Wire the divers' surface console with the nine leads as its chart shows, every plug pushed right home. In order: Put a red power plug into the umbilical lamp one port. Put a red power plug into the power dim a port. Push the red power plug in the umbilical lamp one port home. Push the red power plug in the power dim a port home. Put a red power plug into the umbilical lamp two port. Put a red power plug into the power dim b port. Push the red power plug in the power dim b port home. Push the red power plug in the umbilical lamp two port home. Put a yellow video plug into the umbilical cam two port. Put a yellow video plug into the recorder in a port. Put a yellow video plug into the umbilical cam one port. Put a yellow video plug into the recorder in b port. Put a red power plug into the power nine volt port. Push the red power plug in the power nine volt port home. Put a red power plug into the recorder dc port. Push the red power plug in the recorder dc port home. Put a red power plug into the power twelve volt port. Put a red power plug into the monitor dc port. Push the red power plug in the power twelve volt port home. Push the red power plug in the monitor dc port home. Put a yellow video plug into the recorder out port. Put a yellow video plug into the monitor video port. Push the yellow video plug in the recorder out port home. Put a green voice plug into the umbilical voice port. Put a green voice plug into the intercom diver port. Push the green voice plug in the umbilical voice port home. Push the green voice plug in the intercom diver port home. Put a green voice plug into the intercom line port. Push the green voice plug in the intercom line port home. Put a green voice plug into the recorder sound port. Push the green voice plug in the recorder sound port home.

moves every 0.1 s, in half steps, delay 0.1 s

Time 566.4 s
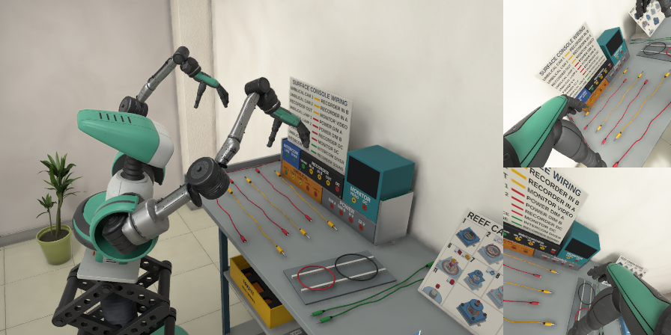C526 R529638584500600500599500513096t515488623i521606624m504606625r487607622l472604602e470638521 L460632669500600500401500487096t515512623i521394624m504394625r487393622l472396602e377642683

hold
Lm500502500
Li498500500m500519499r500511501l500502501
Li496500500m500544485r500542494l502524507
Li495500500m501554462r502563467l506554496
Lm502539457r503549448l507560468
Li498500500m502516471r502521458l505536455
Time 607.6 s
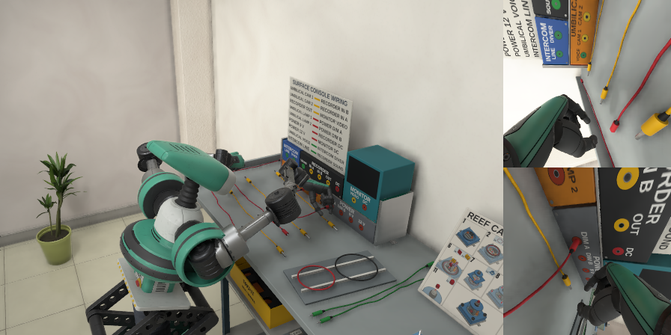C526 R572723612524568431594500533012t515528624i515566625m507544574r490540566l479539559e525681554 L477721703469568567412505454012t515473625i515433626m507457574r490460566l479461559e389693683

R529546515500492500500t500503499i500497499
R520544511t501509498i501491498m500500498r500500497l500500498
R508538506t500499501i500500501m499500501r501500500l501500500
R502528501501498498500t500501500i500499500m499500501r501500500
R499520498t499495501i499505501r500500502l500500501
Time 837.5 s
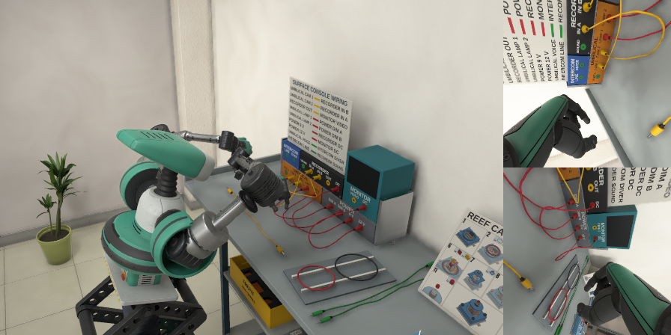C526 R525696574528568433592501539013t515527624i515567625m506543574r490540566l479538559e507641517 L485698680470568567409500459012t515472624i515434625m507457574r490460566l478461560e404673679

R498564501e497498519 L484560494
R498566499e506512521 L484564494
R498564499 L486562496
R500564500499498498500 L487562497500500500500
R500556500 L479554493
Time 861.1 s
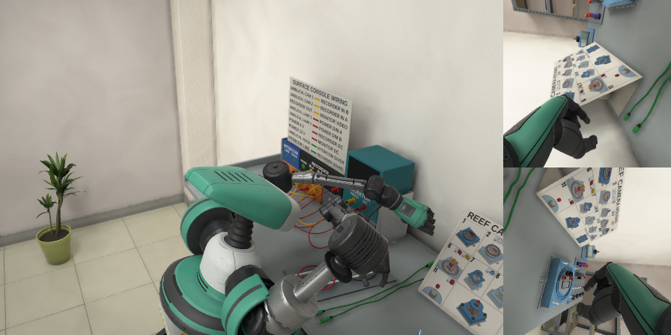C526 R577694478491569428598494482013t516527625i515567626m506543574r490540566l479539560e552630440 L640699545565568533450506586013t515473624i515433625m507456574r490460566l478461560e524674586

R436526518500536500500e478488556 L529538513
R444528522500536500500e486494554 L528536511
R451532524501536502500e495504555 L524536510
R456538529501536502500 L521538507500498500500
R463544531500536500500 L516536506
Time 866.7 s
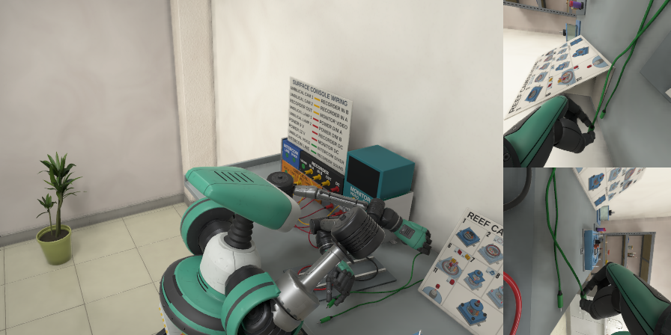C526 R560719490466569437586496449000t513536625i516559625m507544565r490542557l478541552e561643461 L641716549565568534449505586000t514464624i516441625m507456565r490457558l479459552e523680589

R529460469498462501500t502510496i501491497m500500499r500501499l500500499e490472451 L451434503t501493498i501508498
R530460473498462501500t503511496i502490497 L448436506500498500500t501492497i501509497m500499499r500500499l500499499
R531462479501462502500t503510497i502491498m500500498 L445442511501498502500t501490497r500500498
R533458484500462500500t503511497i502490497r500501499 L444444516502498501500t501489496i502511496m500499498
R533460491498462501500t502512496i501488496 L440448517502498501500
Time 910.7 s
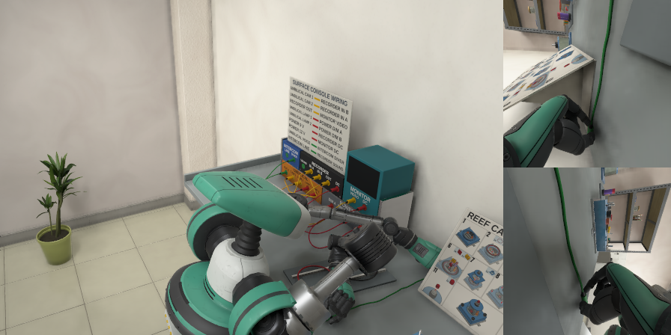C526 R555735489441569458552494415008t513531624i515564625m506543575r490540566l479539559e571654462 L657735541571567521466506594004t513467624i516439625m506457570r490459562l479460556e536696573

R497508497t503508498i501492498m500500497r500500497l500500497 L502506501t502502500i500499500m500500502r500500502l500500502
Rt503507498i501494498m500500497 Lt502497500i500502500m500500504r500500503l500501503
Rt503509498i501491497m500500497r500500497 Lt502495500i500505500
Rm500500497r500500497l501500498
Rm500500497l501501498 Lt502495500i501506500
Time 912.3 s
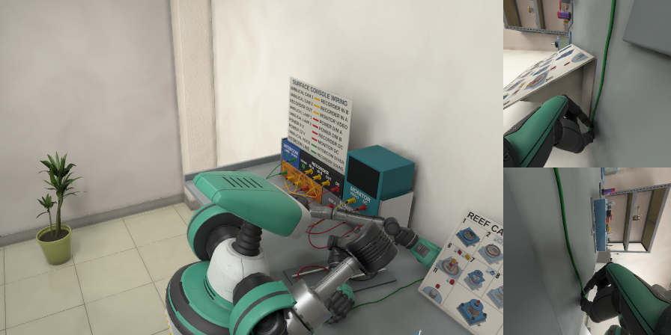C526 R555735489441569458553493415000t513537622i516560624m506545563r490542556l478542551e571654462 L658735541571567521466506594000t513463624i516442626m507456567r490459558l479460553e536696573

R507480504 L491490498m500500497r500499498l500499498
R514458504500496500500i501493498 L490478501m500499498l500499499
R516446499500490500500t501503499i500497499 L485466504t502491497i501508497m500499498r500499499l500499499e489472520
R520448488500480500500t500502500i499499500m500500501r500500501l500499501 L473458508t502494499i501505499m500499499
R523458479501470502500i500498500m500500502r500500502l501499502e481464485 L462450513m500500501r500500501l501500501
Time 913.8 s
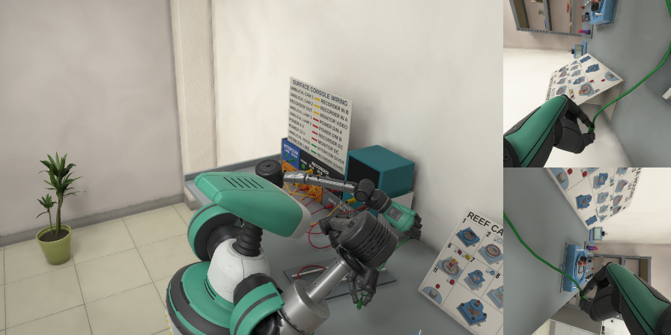C526 R575706476483569429596496472000t514536623i516559625m507545565r490542558l478541553e562635442 L630701547569568526460505592000t514465624i516442626m507456566r490458558l478459553e513672594

R528464504499464502500t501505499i501495499 L445456511502494501500t502491497i501508497m500500499r500500499l500500499e455470517
R529464506498464501500t501506498i501494498r500500499 L443456512502494501500t502492498i501507498e455476517
R530466510500464500500t501508498i501493498m500500499l501500499 L442460514t501491497i501508497e454488519
R531466514500464500500t501509497i501492497m500500498r500501498 L442460516501496502500t501490497i501509497m500499499r500499499e451488518
R531466514500464500500t501507498i501493498l500501499 L442464516501494502500t502489496i502511496m500499498l500499499
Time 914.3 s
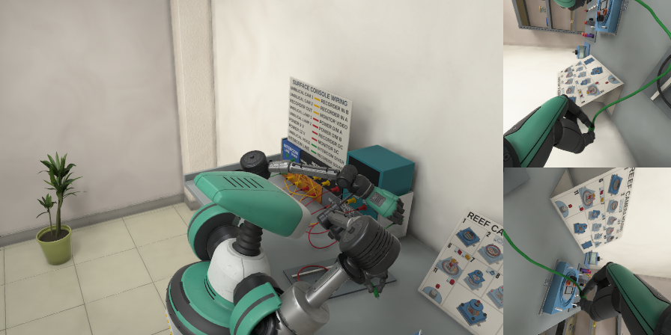C526 R584697479506568427600497505000t514537623i516558625m507545564r490542557l479541552e560633434 L614690551567568530456503590000t513464624i516443625m507456565r490458557l478459552e500666599

R531464514501464502500t501508497i501492497l500501499 L442462516501494502500t502487496i502512496r499499499
R529464515501464502500t501510497i501491497e494496464 L442462516501494502500
R526466518500464500500i501490496 L440466517501494502500
R523468523500462500500t501511496i501489496e508510469 L438470517502494501500r500500499
R520470528499462502500e521522471 L436474516i502512495
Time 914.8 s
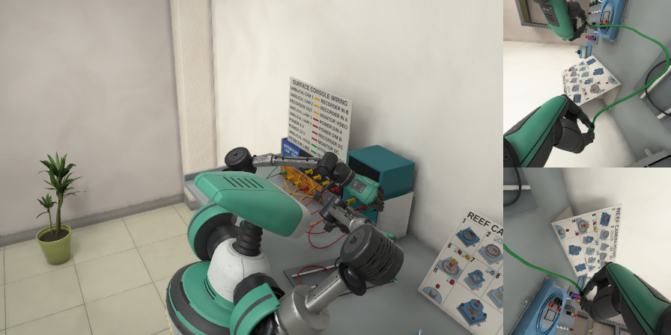C526 R592688484529568433592498538000t513537623i516558625m507545563r490543556l478542551e560633424 L599681556565568535451502587000t513464624i516443626m507455563r490457556l478458551e487666603

R517472531499464502500t502510497i502491497e526526476 L436476516501496502500
R514474534500464500500t502506499i501495499e524526483 L436480516501494502500
R510474537500464500500t502504499i501497499m500500501l500499501e517520487 L433482515501494502500
R510474541500464500500t501505499i500496499r500499501e518520489 L432486515501494502500
R508474542500464500500t501506498i501494498e521522492 L434488517501494502500
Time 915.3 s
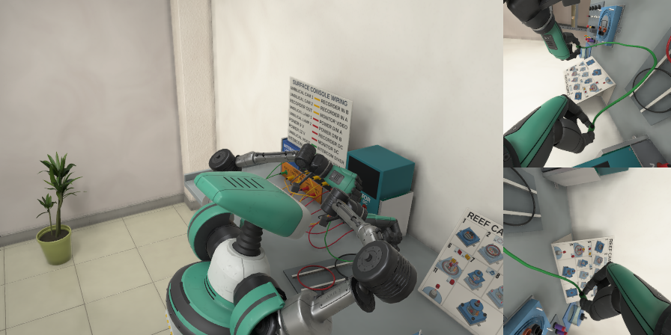C526 R596680494549568445575499566000t514537624i516559625m507545564r490543557l478541552e565639420 L581676560563568538447501585000t513464624i516443625m507455563r490457556l478458551e473670606

R507476540501466502500t501508498i501492498e519522493 L438488515501494502500
R507480533499470502500t501506498i501494498r500501499e517522495 L451490510
R507486523500478500500t501505499i500495499e520524496 L467494507501498502500
R504492513500488500500t501504499i500496499r499500500e514516498 L485496504t503489497i502510497
Rm500500501r500499501 Lt502493498i501506498
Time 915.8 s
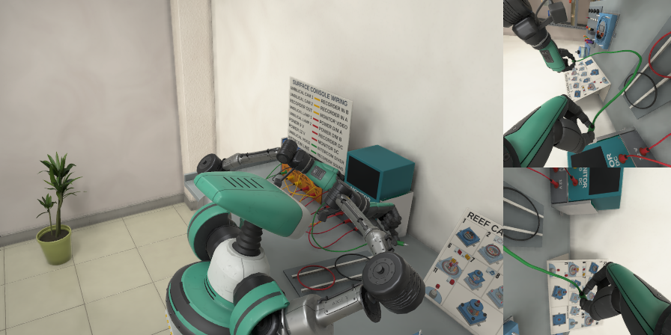C526 R598676502560568458558500582000t513537624i516559625m507545564r490543557l478541552e570644419 L570674563561568540445501583000t513464624i516443625m507455563r490457556l478458551e465674606

Rt501506498i501494498l501500501 Lt502494499i500505499m500500501r500500501l501501501
Rm500500502r500500501 Lm500501502r500501502
Ll501501502
Li501506498
hold
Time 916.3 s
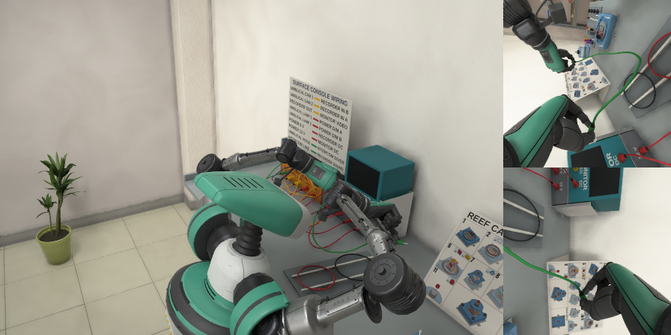C526 R598676502560568458557500582000t514537624i516558625m507544566r490542558l478541553e570645419 L570674563561568540445500583000t514464625i516442626m507456565r490458558l478459553e465674606

B500503500
B499509501
L498500501 B499515502
B498521502
B498526502
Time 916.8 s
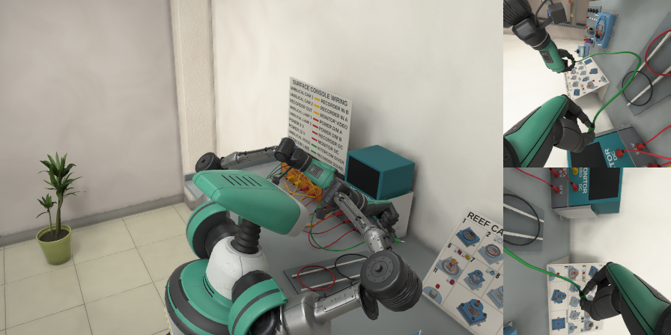C526 R596676508560568458557500582000t514537624i516558625m507544566r490542558l478541553e568645425 L567674568561568541444500583000t514464625i516442626m507456565r490458558l478459553e462673611

B497531503
B497536504
B496541504
B496545504
B496548505
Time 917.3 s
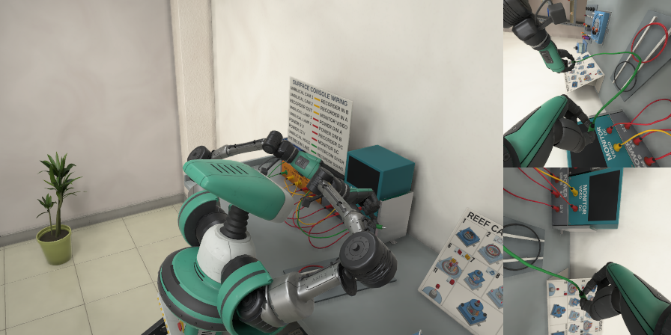C526 R586676527561568459556500583000t514537624i516558625m507544566r490542558l478541553e559645444 L557674587560568541443500582000t514464625i516442626m507456565r490458558l478459553e451673629

B496552506
B495555506
B495557506
B495559506
B494561506
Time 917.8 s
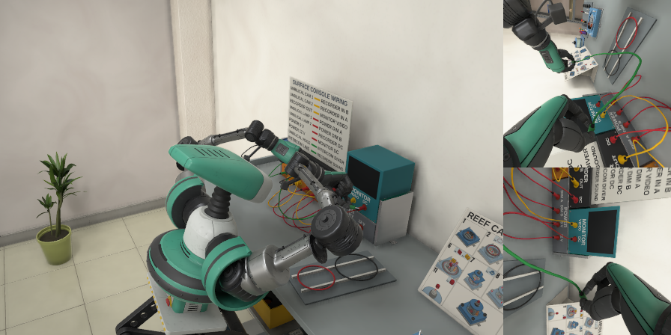C526 R572676556562568460554500584000t514537624i516558625m507544566r490542558l478541553e547645472 L541674615559568543441500581000t514464625i516442626m507456565r490458558l478459553e434673654

B494563506
B494563506
B495563506
Lt500494498m499500501r500500501 B495562506
B495562507
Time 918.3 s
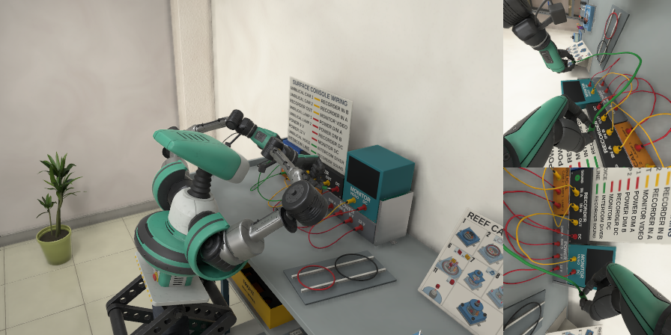C526 R555676588562568461552500585000t514537624i516558625m507544566r490542558l478541553e532645503 L523674647558568544440500580000t514464625i516442626m507456565r490458558l478459553e415673683

B494560507
B494559506
B495556505
B496553505
B496549505
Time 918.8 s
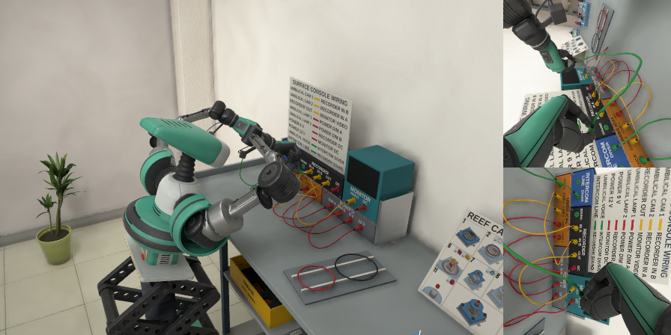C526 R538676617563568463550500586000t514537624i516558625m507544566r490542558l478541553e517645532 L505674675558568545438501578000t513464624i516442626m506456566r490458559l478459553e397673709

B496546505
B496542504
B496538504
B497533503
B498528503
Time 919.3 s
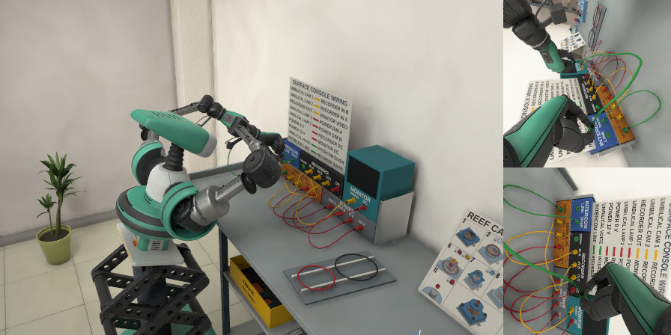C526 R526676638564568464549500587000t514537624i516558625m507544566r490542558l478541553e506645552 L492674695557568546437501577000t513464624i516442626m506456566r490458559l478459553e383674728

B498522502
B498517502
B499511501
B500506501
hold
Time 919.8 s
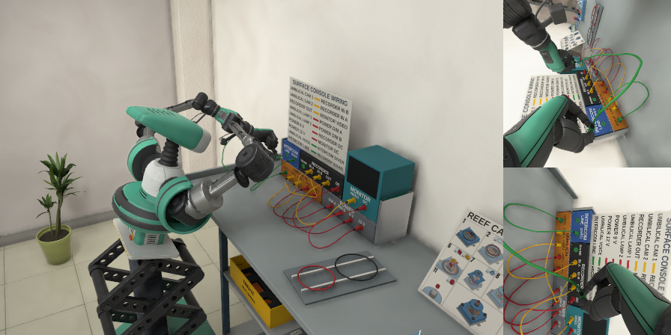C526 R521676645564568464549500587000t514537624i516558625m507544566r490542558l478541553e502645559 L487674702557568546436501577000t513464624i516442626m506456566r490458559l478459553e378674734

R503500497
hold
hold
Lt502493498
hold
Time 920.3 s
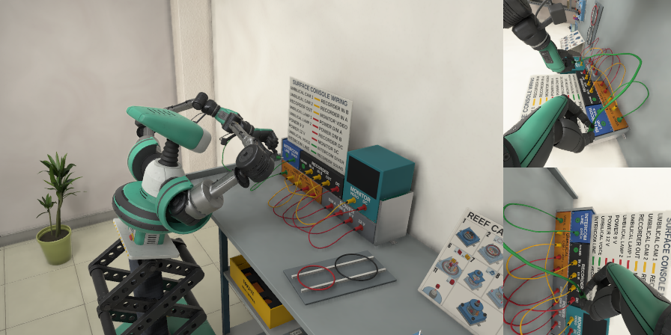C526 R522676645564568464548500587000t514537624i516558625m507544566r490542558l478541553e502645559 L487674702556568546436500577000t513464624i516442626m506456566r490458559l478459553e378673734

hold
R500500500500498500500 L502500499
R503508510501490502500 L510508499500502500500
R508518523501482504500 L521518500500504500500
R516526533501472504500 L536528502499506502500
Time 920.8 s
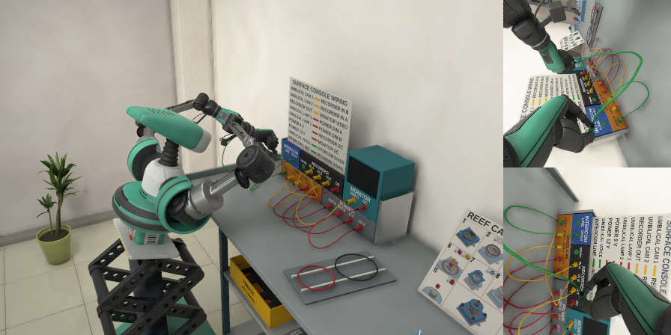C526 R523677647566569469542501591000t514537624i516558625m507544566r490542558l478541553e504646559 L489676702557568546437500578000t513464624i516442626m506456566r490458559l478459553e379673735

R517532539502466506500 L549538503499510502500
R518536541500464506500t501507498 L555544503499510502500
R518536541500464506500t501508497i501493498m500500499 L557546503499510502500
R518534543502462508500t501509497i501492498m500500498r500500499l500500499e518534491 L557546503499512502500
R520534542502462508500t502510497i502491497e516532491 L559546502498512501500
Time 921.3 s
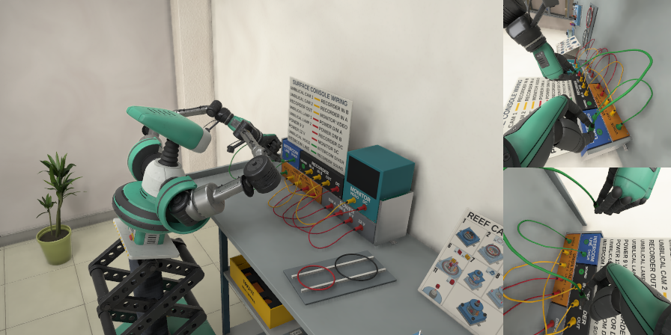C526 R527687659568573491511502599000t513538623i516559625m507545565r490542558l478541553e509655557 L503687703559571539445500583000t513464624i516442626m506456566r490458559l478459553e389673736

R520536540502462506500t502511496i502489496m500500498r500501498l500501499e515532496 L559544502498512501500t501492498i501507498m500500499r500500499
R520536540502462506500t502512496i501488496l500501499 L557546505499510502500t501493498i501506498
R520536542502464508500 L556544507499510502500t501494498i501505498e546502500
R522534542502464508500 L553542510498510501500t502493498i501506498e545504498
R527534536502462506500 L547538514498510501500t502494498i501505499m500500501e539508497
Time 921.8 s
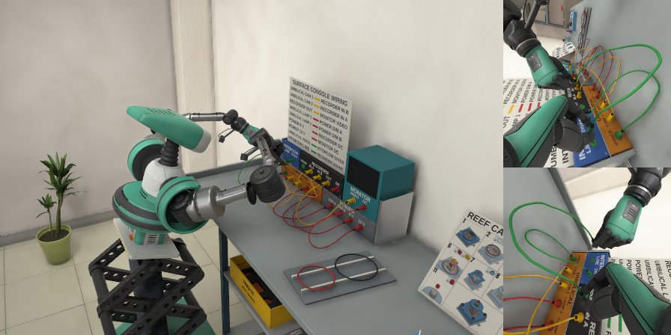C526 R533696671563577513478501598000t513538623i516558625m507545563r490543556l478542551e513663558 L519699704561572532453500588000t513464624i516442625m506456565r490458558l479459553e401673736

R531536529500462506500 L543536519499508502500t502493497i501507498e537510498
R538532525500466506500 L536524519500506500500t501494498i501506498
R541528522499472504500 L530512517
R538518518499484502500 L522504512
R529508515500494500500 L517502510
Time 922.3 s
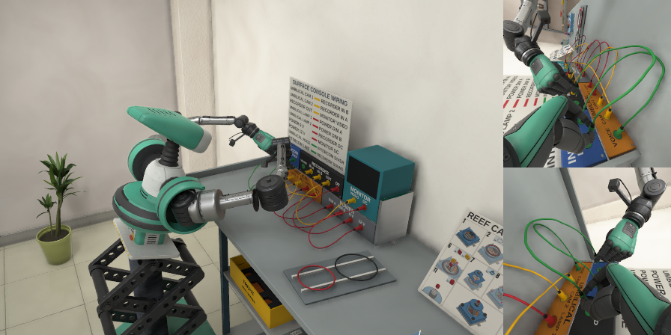C526 R542704679554580528453500589000t513538623i516558625m507544563r490543556l478542551e517673563 L528705708562573529457500590000t514464624i516442625m506456566r490458558l479459553e409675735

R517502510t503511497i502490497 L510500506
Rt502507498i501494498
Rt502505499i501495499m500500501r500500501
Rm500500502r500499501l501499501
Rr500499502
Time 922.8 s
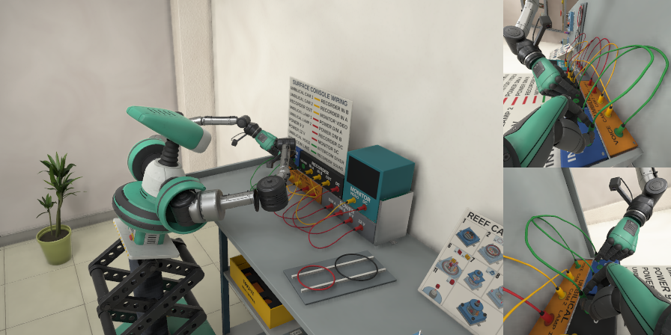C526 R545704680554579529453500588000t514537624i516559626m507544564r490543557l478542551e517674564 L530706709562573529457500590000t514464624i516442625m506456566r490458558l479459553e410676735

Rm500500502l501499501 L500500500
R498500501
L499500502
hold
hold
hold
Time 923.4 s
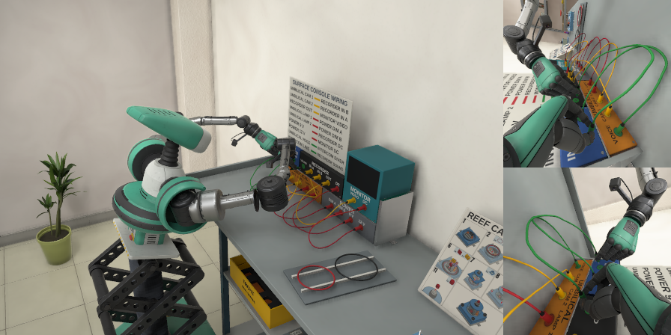C526 R545705680554579529453500588000t514537624i516559626m507544566r490542558l479541553e517674564 L530706710562573529457500590000t514464624i516442625m506456566r490458558l479459553e410676735

R502498501 L504498501
R507496502 L509498502
R511496501 L511498503501498502500
R511496501498498501500 L511498503
L506498500500498500500
R501498502500500500500 L502498499
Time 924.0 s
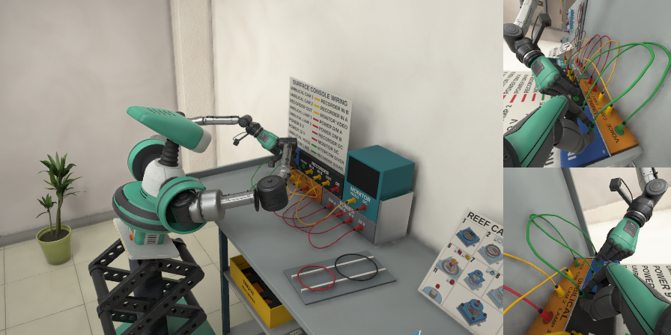C526 R547704680553580529452500588000t514537624i516559626m507544566r490542558l479541553e517675566 L532706710561573530456500590000t514464624i516442625m506456566r490458558l479459553e412675734

hold
hold
hold
hold
R501498498502498499500 L500500500499500498500
hold
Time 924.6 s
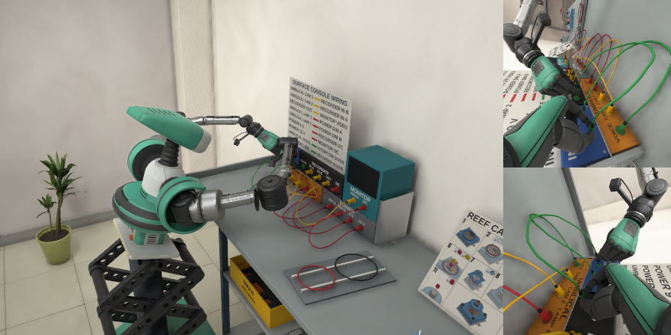C526 R547704681553579529452500588000t514537624i516559626m507544566r490542558l479541553e517675566 L532705710561573530456500590000t514464624i516442625m506456566r490458558l479459553e412676734

R501498498502498499500 L498500501501502498500
hold
L500500500500500500500
hold
hold
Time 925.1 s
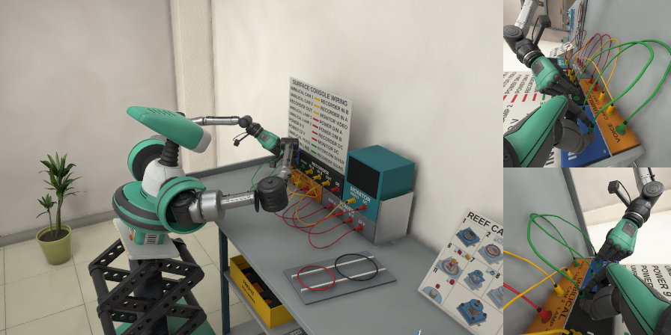C526 R547704680553579530451499587000t514537624i516559626m507544566r490542558l479541553e517675565 L532706710562572530456500590000t514464624i516442625m506456566r490458558l479459553e412676734

R499500502498502501500 L500498500
R499498504 L500498500500498500500
R504498505 L505498503
R507498504 L507498504
R507500502 L507498502
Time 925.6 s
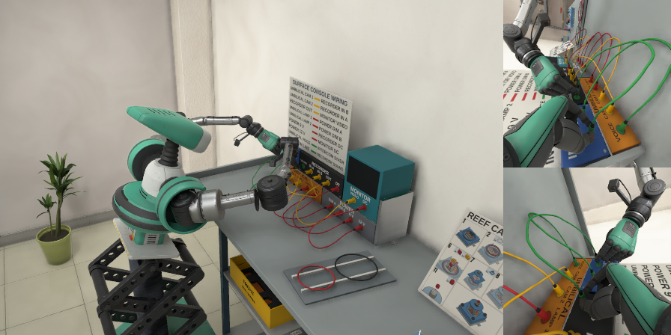C526 R548704681553579529452500588000t514537624i516559626m507544566r490542558l479541553e517675567 L533705711562572530455500590000t514464624i516442625m506456566r490458558l479459553e413676734

L502500501
hold
hold
hold
R502500501t500507497i501493497l500500501 L502498501t501492498i500507498
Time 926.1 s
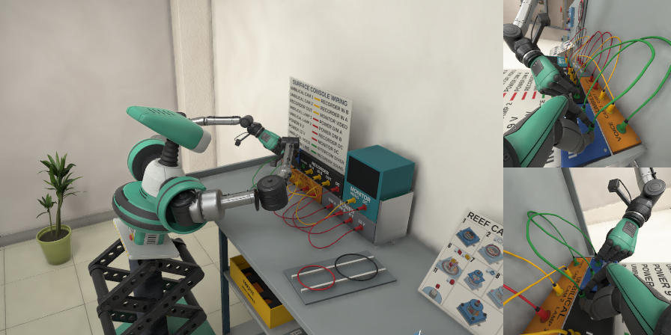C526 R548704681553579529452500588000t514537624i516559626m507544566r490542558l479541553e517675567 L533706711562572530455500590000t514464624i516442625m506456566r490458558l479459553e413676734

R504500501t500509497i501492497m500500499r500500499l500501500 Lt502491498i501508498m500500499l500500499
R506500500501498498500t500510497i501491497m500500498r500501499l500501499 L505500503t502491497m500499498r500499498l500499499
R507500502t500511497i501490497r500501498 L505500505500502500500t502489496i502511496l500499499
R507500502500498500500t500513496i502488496m500500498l500500499 L505500505t501490497i501510497m500500498l500499499
R507502502500498500500t500514495i502486495 L505502505t500489496i501512496
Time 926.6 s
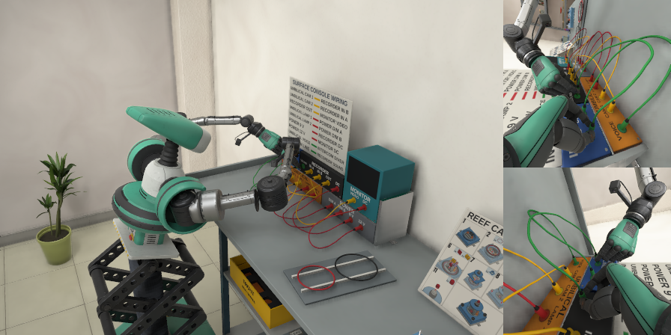C526 R549703682554579530451500587000t514538624i516558626m507545564r490543557l478542552e517676567 L534705711562572530456500590000t515463624i516442626m506455564r490457557l478458552e414676734

R507502502t501516494i503484494 Lt501486495i502513495m500500499
R507502502t501517493i503482493 Lt501484494i502515494
Rt501519492i504480492 Lt501483494i503517493r500500499
Rt503515494 Lt501481493i503519493
Rt503513495m500501500
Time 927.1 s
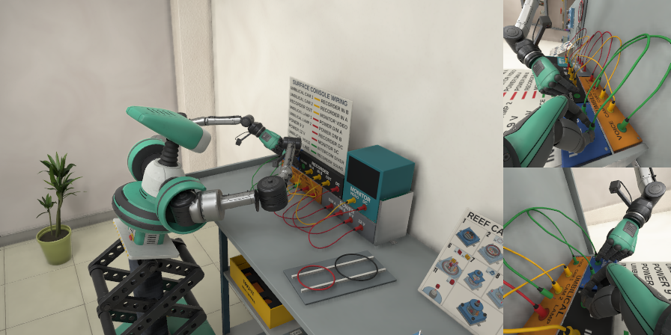C526 R550704682554579531451500587000t514545621i522551624m507544563r490543556l478541551e517676568 L535706712562573530456500590000t514463624i516443625m506455563r490457556l478458551e414676734

Rt502494503i494505502m499499511r500497510l501498508 Li503518492
Rt502494503i494503502m499499508r500498507l501498506 Lt502482493i503518492
Rt502486502i493512501m500500506 Lt501491497i501509497
Rt502486501i497512500m500500504r500500502l500500502 Lt501500500i500500501
Ri498511500m500500502 Lt500501500i500499500
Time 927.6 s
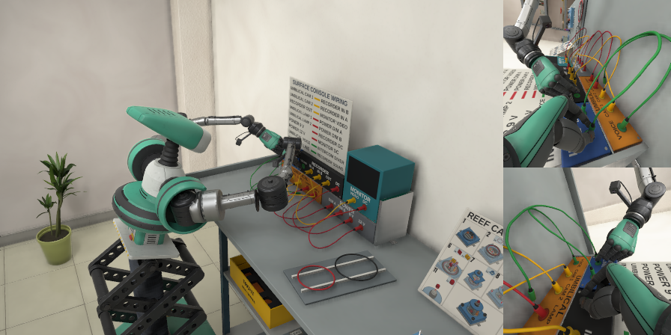C526 R550704682554579531451500587004t515533624i516561625m506544572r490541564l479539558e517676568 L534705712562572530456500590000t514463624i516442626m506455563r490457556l478458551e414676734

Rt500494500m500500502r500500502 Lt500502500i500499500
L500500500t500502500i500498500
Rr500500501 Lt500503500i500497500
Lt500505500i499495499m500499503r500501502l500500502
Lt500503500i499497499m500502507r500502506l501502505
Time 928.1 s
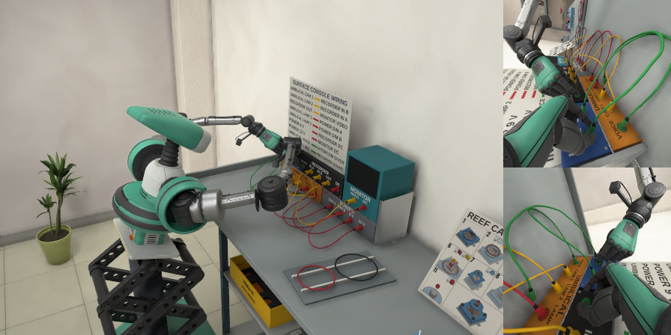C526 R550704682554579531451500587012t515528624i515566625m506544574r490540566l479539559e517676568 L535706712562572530456500590006t514468624i516438626m506455564r490458556l478458552e414676734

Lt501502500m500501504r500501504l500501503
Lm500501506r500501502l501502505
Lm500500505r500500502
L498498499m500500505
Lr500500502l500500502
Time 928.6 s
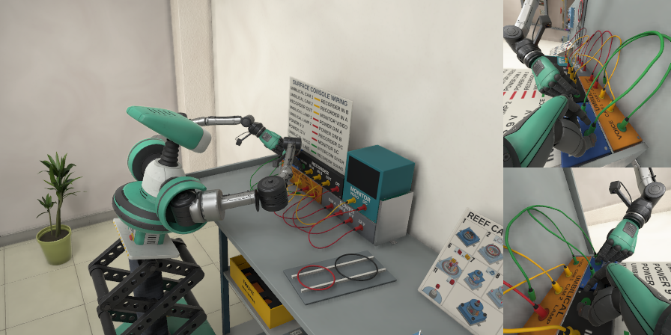C526 R550704682554579531451500587012t515527624i515566625m506544574r490540566l479539559e517676567 L535706712562572530456500590008t515469624i515436625m506457573r490459562l479461558e414676734

Lr500500502
R495498497501500498500 L493500498502498499500m500500501r500500502
R486498494502502493500e497488482 L485500492501496498500r500500502e484488502
R480498489506502490500e497486474 L482502488501496498500
R476498488506504490500 L482504488501496498500r500501501
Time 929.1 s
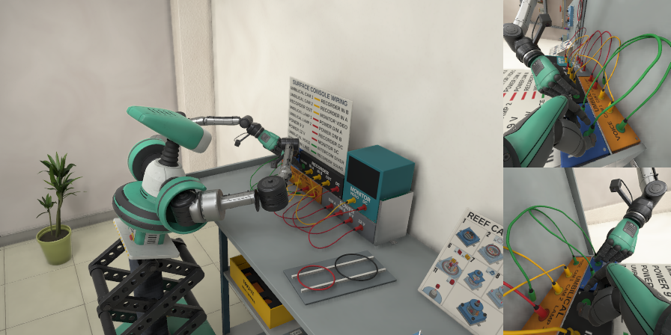C526 R548703681557576532451500587012t515527624i515566625m506544574r490540566l479539559e517674564 L532706711562571532454500589008t515469624i515436625m506457574r490459565l478461560e411675734

R476498488506504490500 L488508493501496498500
R478498490506502490500 L495506497r500500501
R486498494
hold
R498500499500502500500 L500498500
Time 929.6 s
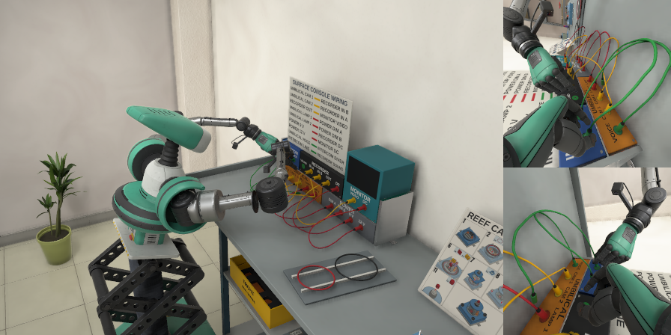C526 R543703679562571533453500588012t515527624i515566625m506544574r490540566l479539559e516673560 L531707710563570533453500588008t515469624i515436625m506457574r490460566l478461560e410675735

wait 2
R500498500
hold
L500502500t500499500i500502500
Lt500496500i500504500
L500500500
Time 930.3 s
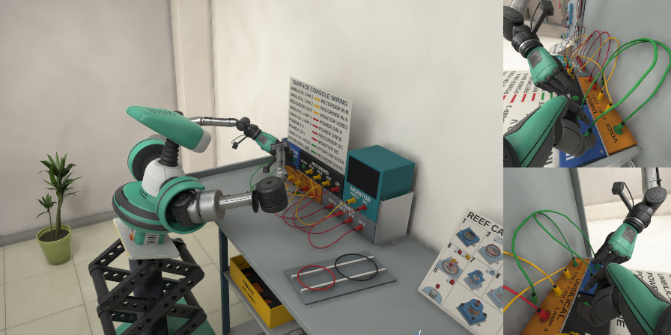C526 R543703679562571533454500589012t515527624i515566625m506544574r490540566l479539559e516673560 L531707710562571533453500588007t515469624i515437625m506457574r490460566l478461560e410675735

Lt500497500i501505500
Lt500497500i501504500
Lt500497500i501504500
Lt500497500i500504500
Lt500496500i500505500
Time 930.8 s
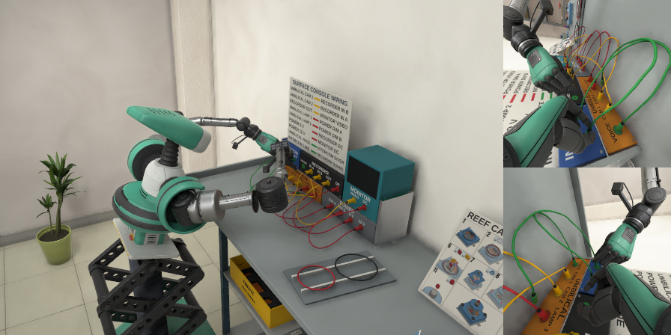C526 R543703679562571533454500589012t515527624i515566625m506544574r490540566l479539559e516673560 L531707710562571533453500588000t515464624i516443626m506457574r490460566l478461560e410675735

Lt500499499i500502499
Lt500494498i501506497m500500498r500500498l501500499
Lt501490496i502510495m500500497r500500497l501500497
Lt501489497i502511496m500500497r500500497
L500498500m500500497r500500497l501500497
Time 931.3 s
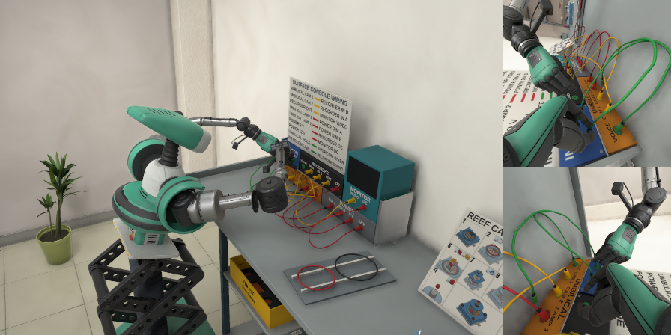C526 R543703679562571533454500589012t515527624i515566625m506544574r490540566l479539559e516673560 L531707710562571533453500588000t515463624i516446625m506456572r490460564l479461558e410675735

L504496501t501490497m500500497r500500497
L511494503m500500497r500500497l500500498
L515494508m500500497r500500497l500500498
L518496512
L519498515m500500497r500499497l500499498
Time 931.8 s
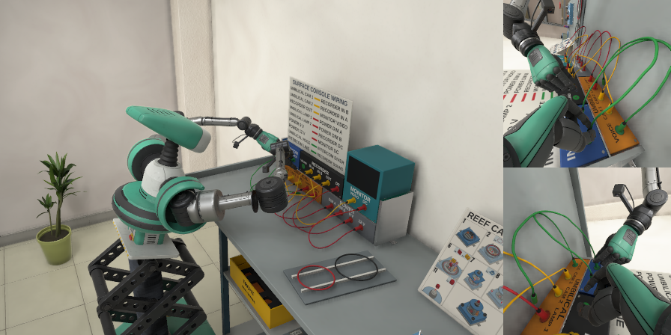C526 R543703679563571533454500589012t515527624i515566625m506544574r490540566l479539559e516673560 L532706710562571533453500588000t517463624i517446625m507456567r491460559l479461554e412675734

L519500517
L516500512m500500497l500499498
Lm500499498r499499499
hold
hold
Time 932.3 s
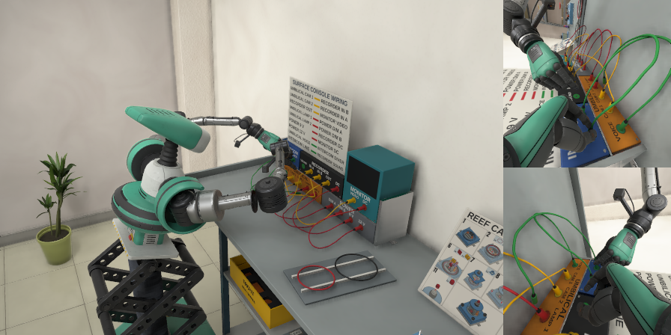C526 R543703678563571533454500589012t515527624i515566625m506544574r490540566l479539559e516673560 L533706711562571533453500588000t518463624i517446625m507456564r490459557l479459551e413675734

L509500510t498491497i501508497l500499500
R502500501 L507500509t497498498i499500499m500500502r500500503l500500502
L505500505t497506500i498491500m500501507r500501508l501501504
R500498500 L502500501t497509501i498488501m500501509l501502507
L500498500t497509501i498488501
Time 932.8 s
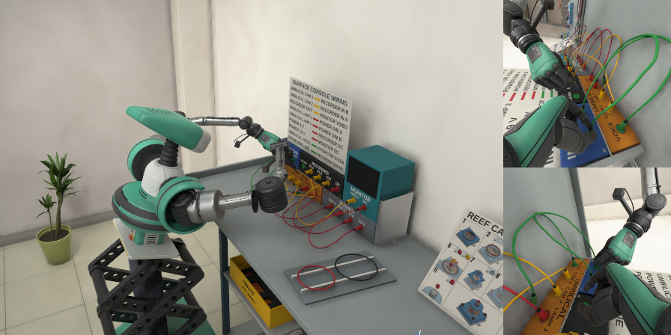C526 R543703679563571533454500589012t515527624i515566625m506544574r490540566l479539559e516673560 L534706711562571533453500588003t517467624i516441625m507456568r490459562l479460555e412675734

R498496499 L495496495m500501503r500500502l500501504
R493486496 L485478492t500502500i500498500m500500502r500500502
R486474494 L477462486500496500500
R478462488 L467456480500484500500t500499500i500501500
R472454483 L462464475501472502500e473456493
